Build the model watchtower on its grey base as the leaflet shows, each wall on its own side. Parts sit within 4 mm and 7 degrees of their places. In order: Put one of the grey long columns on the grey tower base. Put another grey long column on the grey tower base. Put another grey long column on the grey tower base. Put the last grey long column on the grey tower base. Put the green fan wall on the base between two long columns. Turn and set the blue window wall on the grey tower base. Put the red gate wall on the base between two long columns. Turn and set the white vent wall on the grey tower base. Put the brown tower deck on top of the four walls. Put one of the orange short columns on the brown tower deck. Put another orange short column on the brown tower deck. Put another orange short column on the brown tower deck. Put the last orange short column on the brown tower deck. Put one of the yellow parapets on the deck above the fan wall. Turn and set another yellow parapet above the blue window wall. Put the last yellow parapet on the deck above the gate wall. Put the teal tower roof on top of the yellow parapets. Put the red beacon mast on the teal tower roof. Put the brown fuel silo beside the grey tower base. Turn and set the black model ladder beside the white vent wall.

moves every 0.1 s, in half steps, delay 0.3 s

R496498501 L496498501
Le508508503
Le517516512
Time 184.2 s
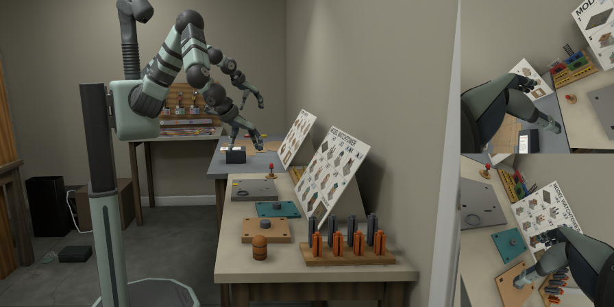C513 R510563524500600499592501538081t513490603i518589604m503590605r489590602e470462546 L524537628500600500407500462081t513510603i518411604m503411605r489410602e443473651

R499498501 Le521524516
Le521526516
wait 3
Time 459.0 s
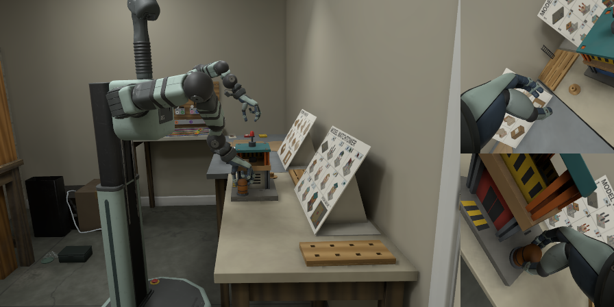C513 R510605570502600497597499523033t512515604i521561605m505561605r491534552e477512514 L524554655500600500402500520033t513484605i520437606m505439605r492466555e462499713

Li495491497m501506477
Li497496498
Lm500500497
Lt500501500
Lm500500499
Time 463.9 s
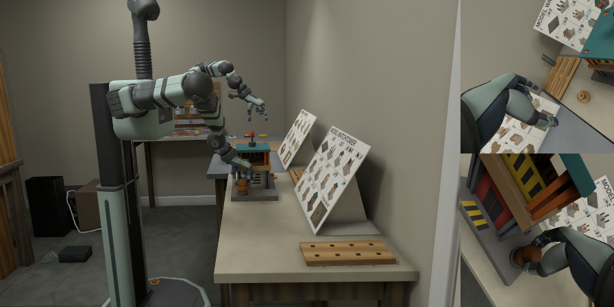C513 R510605570501600497597499523036t513514605i521562605m505562606r491534552e477511514 L534554649510599507407507535043t513500604i513424605m505463563r492466555e468494708

R496496499t500497500i499504500 L559522463514530480500t500497500i500505500m500500499
R496486499r500500502 L560522464513530482500t500501500i500501500m500500499
R497468497 L560522464513530482500t500501500m499500500
R497448494500502500500 L557522464513528479500t500496500i500505500m500500499e540522469
R493428490500506500500 L557522464513528479500t500499500i500501500m500500501
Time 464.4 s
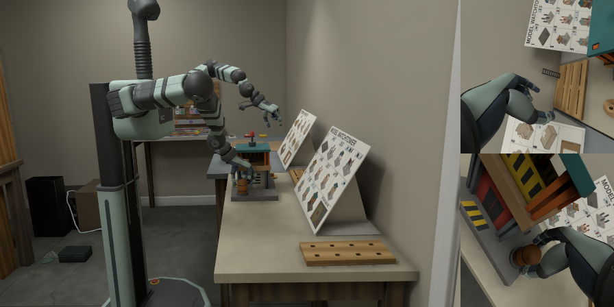C513 R510604570501600497597499523052t512507605i520571605m505571606r491534555e477510514 L554561639532593516424515564030t513490605i513432605m505463562r492466555e481494698

R488420476501512501500 L559522466514530480500t500498500i500502500
R481424454501522501500e465444475 L557522464514530480500i500498500m500500501
R477430439501530501500e459448473 L559522463514530480500
R476436432501534501500e455450471 L559522463513530482500
R476442435501534501500e454456472 L559522466513530482500
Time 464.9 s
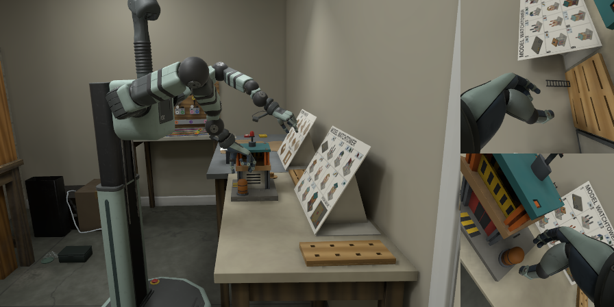C513 R509590567501600498598499518052t512507605i520571605m505572606r491534555e473499512 L570566631551585516445517582028t513489605i513434605m505464562r492466555e489498691

R475450440501532501500 L560522467514530480500
R480464450501526501500 L560522467514528480500
R486484466500518500500 L560522467513528482500
R492498480500510500500 L558524468513528482500
L556526471513526482500
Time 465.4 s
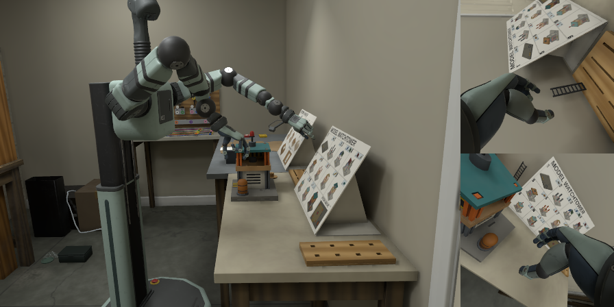C513 R503573551500600500599500489052t512507605i520571605m505572606r491534555e460486504 L588572621568572510474512596028t513489605i513433605m505463563r492466555e499506677

L544524477510522485500
L530522485506516489500
L516514493503508494500
hold
hold
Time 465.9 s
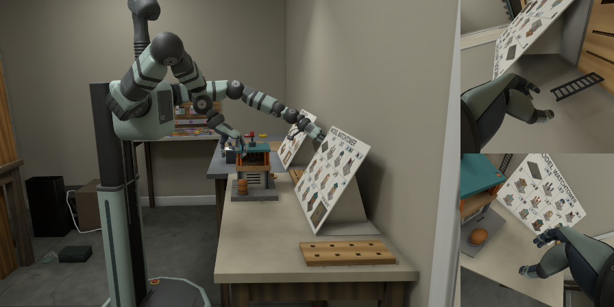C513 R502571546500600501598500480052t512507605i520571605m505572606r491534555e457484503 L604579612580560499500501600028t513489605i513433605m505463563r492466555e506522660

L496498501
hold
hold
hold
R497498500
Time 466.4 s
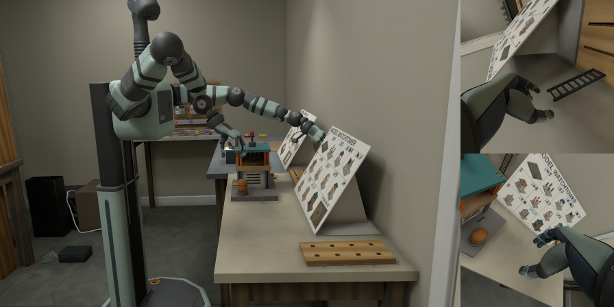C513 R502571546500600500598500480052t512507605i520571605m505572606r491534555e457484503 L607581611582558497503500600028t513489605i513433605m505463563r492466555e506528655

L493496501
hold
hold
hold
L493512498500500497500
L490526496
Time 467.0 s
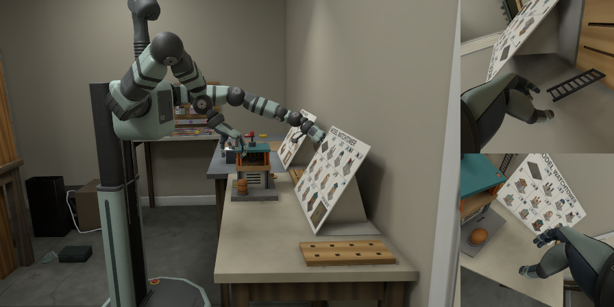C513 R502571546500600500598500480052t512507605i520571605m505572606r491534555e457484503 L606581611582558497503500600028t513489605i513433605m505463563r492466555e506527656

L493532496500500497500
L496524499
L496514501
L496502501
hold
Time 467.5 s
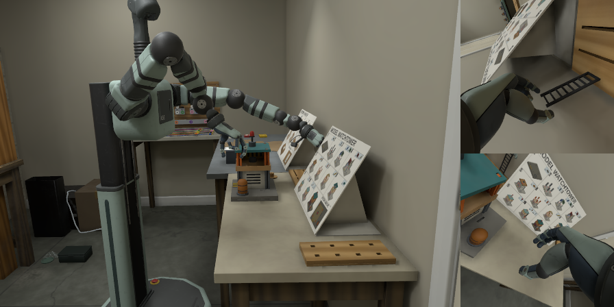C513 R502571546500600500598500480052t512507605i520571605m505572606r491534555e457484503 L606586611583556497503500600028t513489605i513433605m505463563r492466555e506531655

Lt500498500i500502500
Lt500495500i500505500
Lt500495500
Lt500495500i500505500
Lt500496500i500505500
Lt500496500i500505500
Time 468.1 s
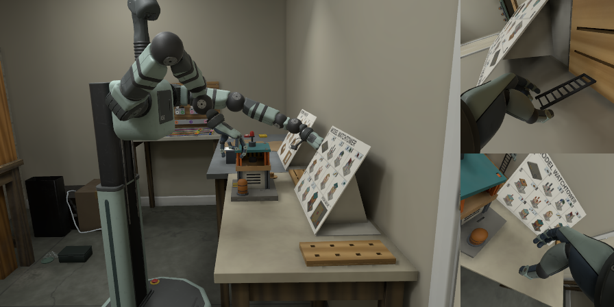C513 R502571546500600500598500480052t512507605i520571605m505572606r491534555e457484503 L606588611583556497503500600025t513487605i513435605m505463563r492466555e506533654

Lt500496500i500505500
Lt499500500
Lt500496499i500505499m500500499
Lm500500497r500500498
L494494500t500493499i500505499
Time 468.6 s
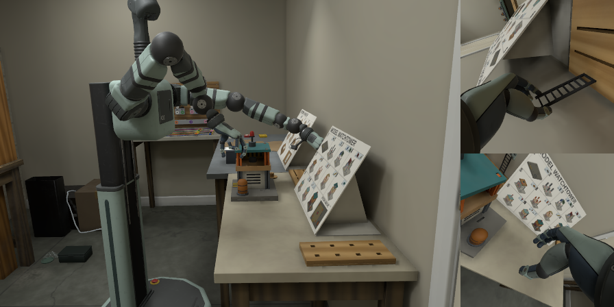C513 R502571546500600500598500480052t512507605i520571605m505572606r491534555e457484503 L606588611583556497503500600016t513481605i513441606m505463563r492466555e506533654

L494476500m500500497r500500497
L496452501
L494426503t501495499m500500498r500499498
L489408505500496500500e498424530
L477412517500482500500e489412544
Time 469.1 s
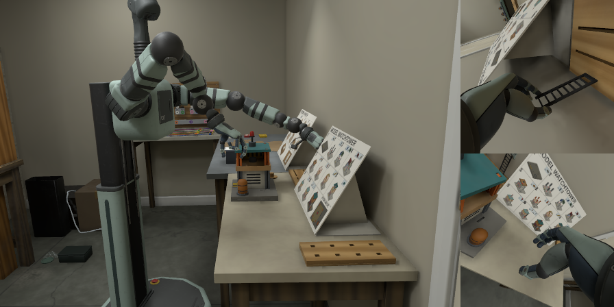C513 R502571546500600500598500480052t512507605i520571605m505572606r491534555e457484503 L606586610583556497503500600015t512481605i513442606m505463560r492466553e506531655

L463430528500470500500
L453448535500464500500
L450462537501464501500
L451468536501462501500
L453470537500462500500
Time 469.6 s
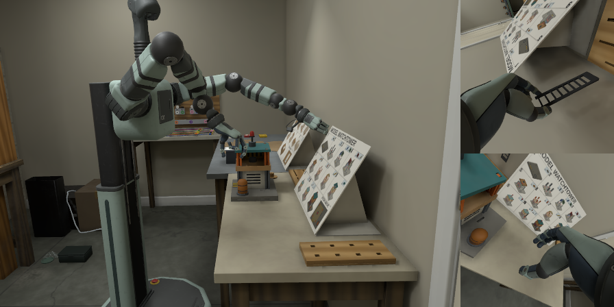C513 R502571546500600500598500480052t512507605i520571605m505572606r491534555e457484503 L600564616582556510487500599015t513481605i512442606m505463558r492465551e502505668

L454468536500462500500
L456468538500460500500
L454466536500460500500e487474498
L454468536501462501500
L454468539501462501500
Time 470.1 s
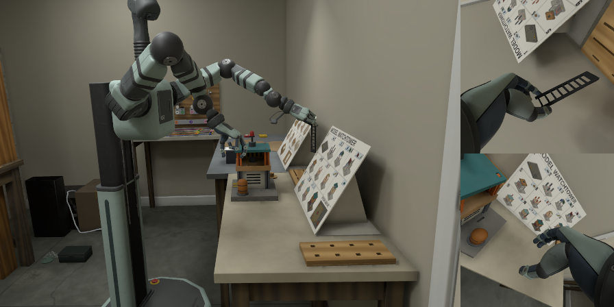C513 R502571546500600500598500480052t512507605i520571605m505572606r491534555e457484503 L588556627573557539453501588015t513481605i512442606m505463558r492465551e496492673

L456468538500460500500t499495499i501506499
L456468538500460500500
L456468538500460500500
L456468538500460500500
L456468540500460503500e489468455
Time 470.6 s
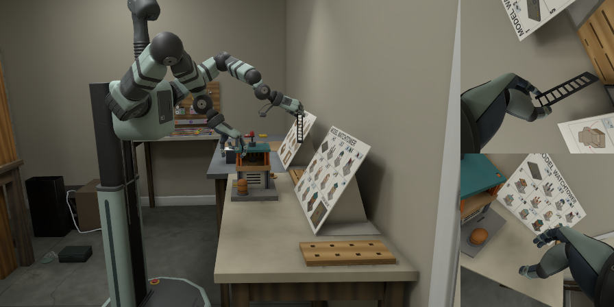C513 R502571546500600500598500480052t512507605i520571605m505572606r491534555e457484502 L575547638554557562424501566015t513481604i513442606m505463558r492465551e493485670

L456468540500460503500e482458447
L454468539500460500500e480458445
L454470539500460500500e477462447
L456470540500460500500e474466450
L457468542500462500500e474470453
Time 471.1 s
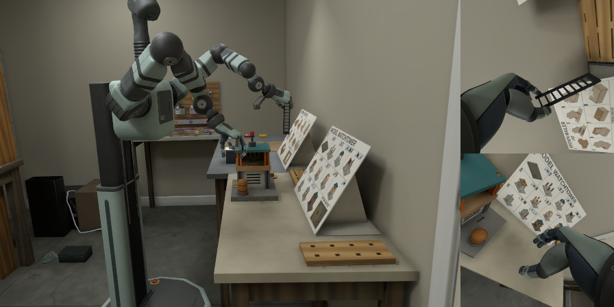C513 R502571546500600500598500480052t512507605i520571605m505572606r491534555e457484503 L564540648531557576407500537015t512481604i513442606m505463558r492465551e490477662

L457468542500462500500e474474456
L457470542499460501500e475480457
L457468542499460501500e477484459
L457468542500462500500e478486460
L457470542500462500500e481488460
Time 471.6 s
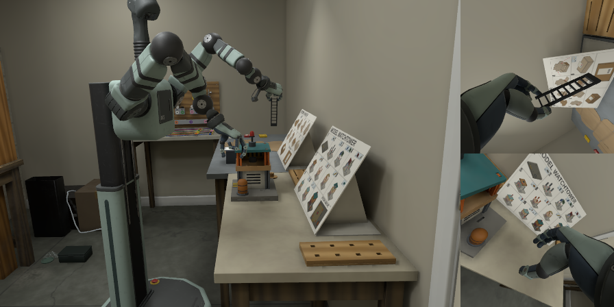C513 R502571546500600500598500480052t512507605i520571605m505572606r491534555e457484503 L550531661499558582400501498015t512481604i513442606m505463558r492465551e480466648

L458472540500464500500e484492460
L464476538500468500500t501495500e488498464
L473488529500476500500e496504473
L481502518501484501500e505508482
L490504510501492501500
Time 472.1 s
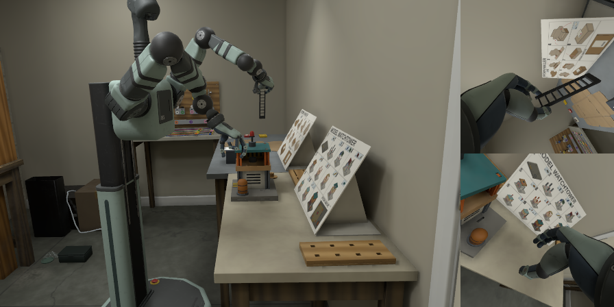C513 R502571546500600500598500480052t512507605i520571605m505572606r491534555e457484503 L539523671472558576406500466015t512481604i513442606m505463558r492465551e475463640

L496502504
hold
hold
hold
hold
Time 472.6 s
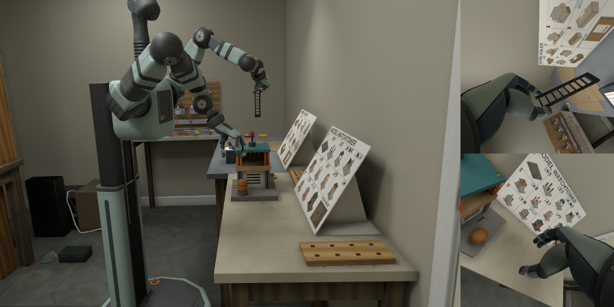C513 R502571546500600500598500480052t512507605i520571605m505572606r491534555e457484502 L535523675462558572411500453016t512481605i513442606m505463558r492465551e474463636

L499500501
hold
L499500501
hold
hold
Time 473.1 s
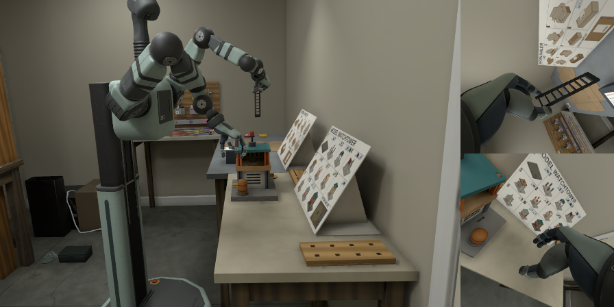C513 R502571546500600500598500480052t512507605i520571605m505572606r491534555e457484502 L535523675462558572411500454016t512481605i513442606m505463558r492465551e474463636

B500498497
B498493487
B495486473
B493478459
Lt501494499i500505499 B491472447
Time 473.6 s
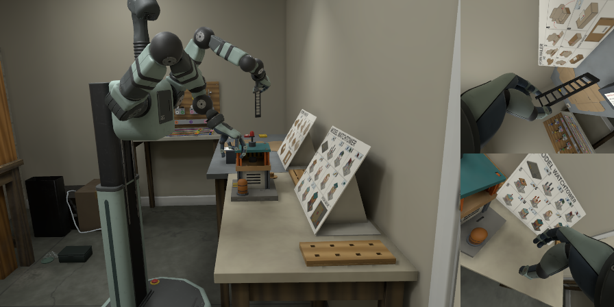C513 R501571545500600500598500479052t512507605i520571605m505572606r491534555e457484502 L535523674463558573411500454016t512481605i513442606m505463558r492465551e475464635

B489468437
B488465431
B487463429
B487463429
B488465431
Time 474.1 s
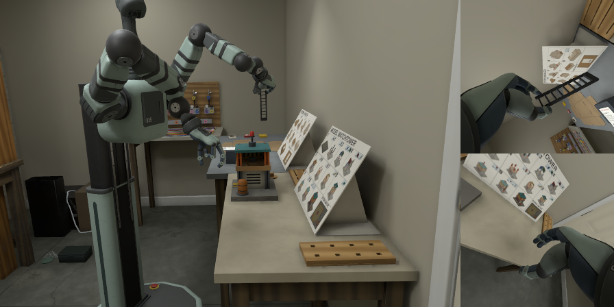C513 R477571510500600501591501459052t512507605i520571605m505572606r491534555e424484479 L538523629479557579403500475015t513481605i512442606m505463558r492465551e471463605

B489468437
B490472446
B492477457
B495484469
B498492483
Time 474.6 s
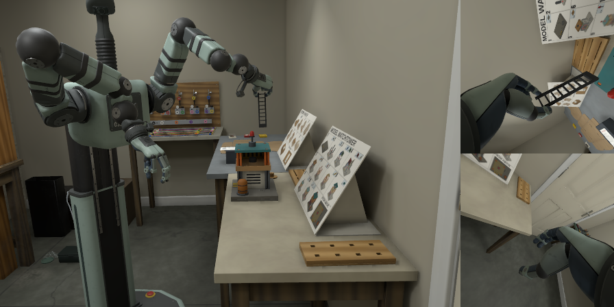C513 R441571479500600501578500437052t512507605i520571605m505572606r491534555e382484461 L529522579499557582400500499015t513481605i512442606m505463558r492465551e459463572

hold
hold
hold
hold
hold
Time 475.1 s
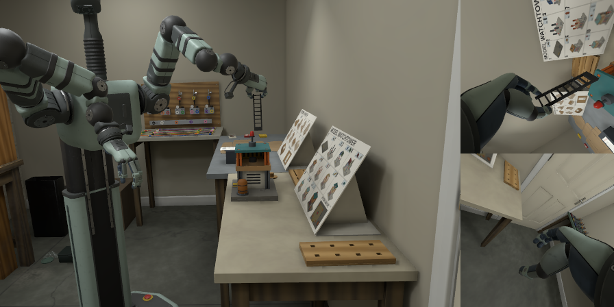C513 R432571474500600501574500433052t512507605i520571605m505572606r491534555e372484459 L527523568504558582400500505015t513481605i512442606m505463558r492465551e455464565

hold
hold
hold
hold
hold
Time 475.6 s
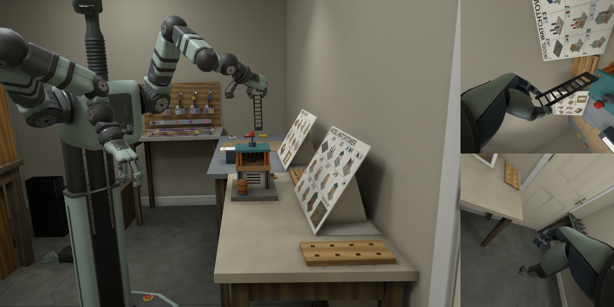C513 R432571473500600501574500433052t512507605i520571605m505572606r491534555e372484459 L526523568504558582400500505015t513481605i512442606m505463558r492465551e455463565

L497520506e502506490
L497544508e500512480
L500570511e505522470
L500590514e522532471
L500602517
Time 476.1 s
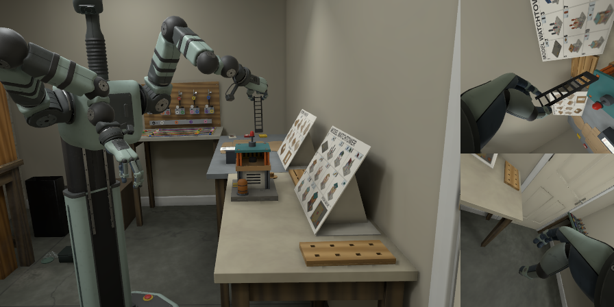C513 R432571474500600501574500433052t512507605i520571605m505572606r491534555e372484459 L526527569504558582400500505015t513481605i512442606m505463558r492465551e455464563

L500606517
L498608518
L498606518
L498600516t499494499i501505499
L498590513
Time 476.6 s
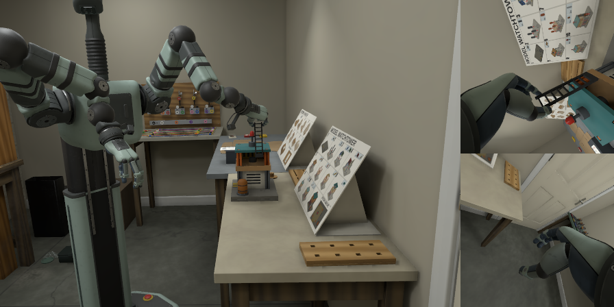C513 R432571473500600501574500433052t512507605i520571605m505572606r491534555e372484459 L527552572504557582400500505015t513481605i512442606m505463558r492465551e461473558

L498570510497500500500
L498548507
L499522504
L497506503500500500500
hold
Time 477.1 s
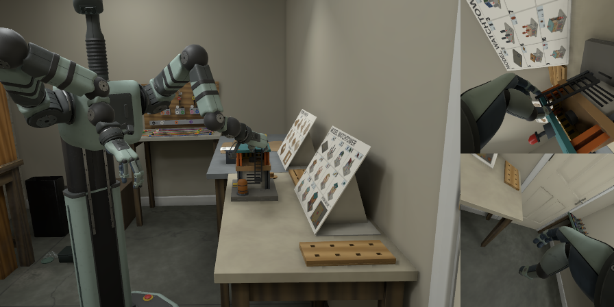C513 R432571473500600501574500433052t512507605i520571605m505572606r491534555e372484459 L527577575504558581400500505015t512481605i513442606m505463558r492465551e472490551

hold
hold
Lt501494499
hold
hold
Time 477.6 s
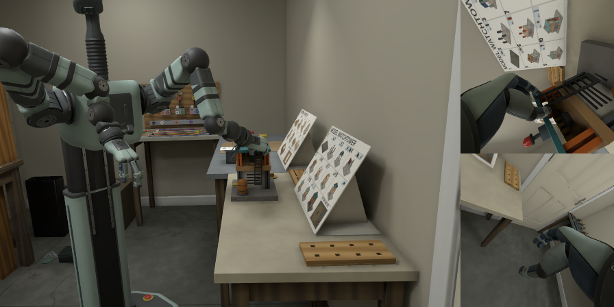C513 R432571473500600500574500433052t512507605i520571605m505572606r491534555e372484459 L527578575504558581400500505015t512481605i513442606m505463558r492465551e472491551

hold
hold
L498508513500498497500
L500520523499496496500
L501526524500496497500
L500522517500496497500
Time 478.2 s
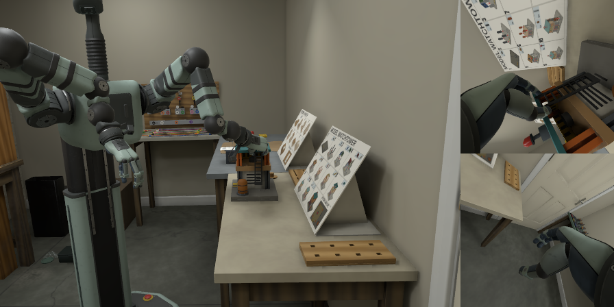C513 R432571473500600501574500433052t512507605i520571605m505572606r491534555e372484459 L527578575504558581400500505015t512481605i513442606m505463558r492465551e472491551

L500512508
hold
hold
hold
hold
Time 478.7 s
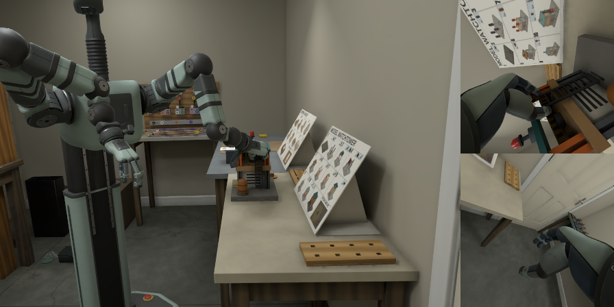C513 R432571473500600501574500433052t512507605i520571605m505572606r491534555e372484459 L527583580503558581400503501015t512481605i513442606m505463558r492465551e475496551

L499500501t502494499
hold
hold
hold
L496502501
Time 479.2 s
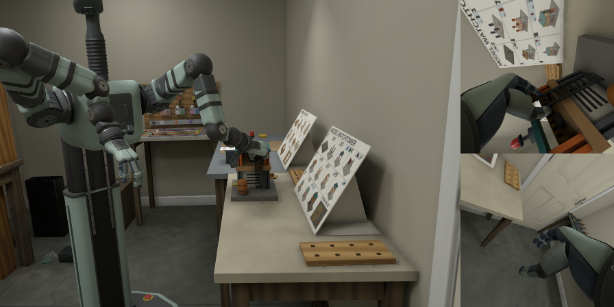C513 R432571473500600501574500433052t512507605i520571605m505572606r491534555e372484459 L527583579503558581400503501015t513481605i513442606m505463558r492465551e475496551

L496506501
hold
hold
L499500501
hold
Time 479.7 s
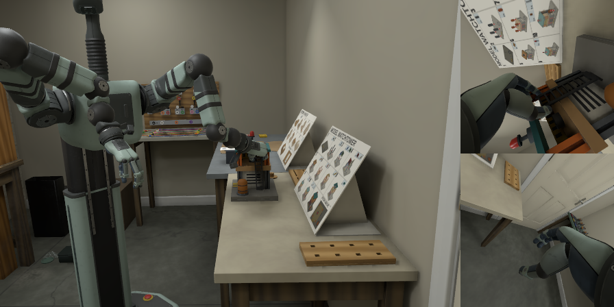C513 R432571474500600501574500433052t512507605i520571605m505572606r491534555e372484459 L526584579503558581400503501015t513481605i513442606m505463558r492465551e475496550

hold
hold
Lt499494499
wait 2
L500496503500502506500
L500496503501506510500
